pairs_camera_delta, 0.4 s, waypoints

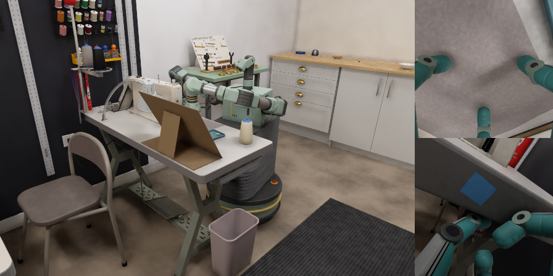R -378 -210 2249, -78 23 -57, -62 -31 72, 10, tips 0 1 146, 16 10 109, -16 9 108. L -82 -59 1700, -1 92 39, 64 30 -71, 85, tips 0 50 146, 43 -25 147, -44 -25 146. Base. Camera 1384, 1 -92 -39

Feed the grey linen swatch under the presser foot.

R: position x=+43 y=+1 z=+44 grip=+1 thumb thumb_x=+0 thumb_y=-2 thumb_z=+0 index index_x=+0 index_y=-1 index_z=+0 middle middle_x=+0 middle_y=+0 middle_z=+0 | L: position x=+0 y=+3 z=+2 rotation rx=+0.0 ry=-0.1 rz=+0.0 grip=+1 thumb thumb_x=+0 thumb_y=+0 thumb_z=+0 index index_x=+0 index_y=+0 index_z=+0 middle middle_x=+0 middle_y=+0 middle_z=+0 | base forward=+0 left=+0 turn_left=+0.0
